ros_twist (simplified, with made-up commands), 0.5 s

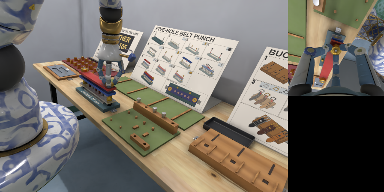R 400 88 116, -1 0 -100, -98 19 1, 23, tips 0 -19 146, 17 9 146, -17 10 146. Base. Camera 29 -448 386, 66 61 -44, 72 -69 10

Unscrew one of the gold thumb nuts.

twist: {linear: {x: 0.001, y: 0.000, z: -0.001}, angular: {x: 0.01, y: -0.01, z: 0.06}}
gripper: {position: 0.028}
thumb: {thumb_x: 0.000, thumb_y: -0.041, thumb_z: 0.019}
index: {index_x: 0.047, index_y: 0.029, index_z: 0.029}
middle: {middle_x: -0.053, middle_y: 0.027, middle_z: 0.029}
cmd_vel: {linear: {x: 0.000, y: 0.000}, angular: {z: 0.000}}
